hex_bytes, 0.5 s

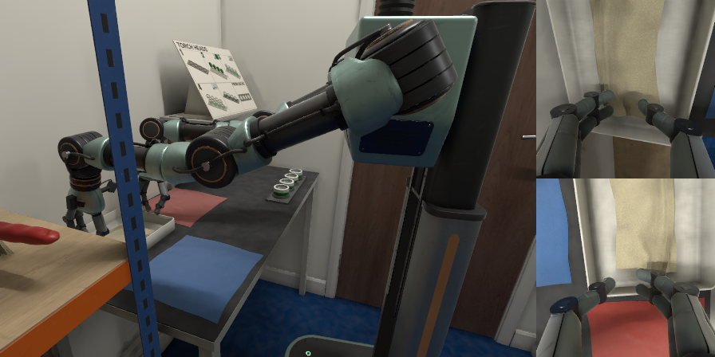R -341 393 791, -7 97 -22, -93 1 37, 26, tips 0 -22 145, 12 21 147, -12 21 147. L -431 393 618, -19 98 8, 90 21 -38, 31, tips 0 24 146, 12 -23 147, -12 -23 147. Base. Camera 1216, 1 34 94, 100 -3 0

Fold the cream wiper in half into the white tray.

8067FA7F3800800800C92800800800800800800800800800800800800800800800C1D800800800800800800800800800800800800
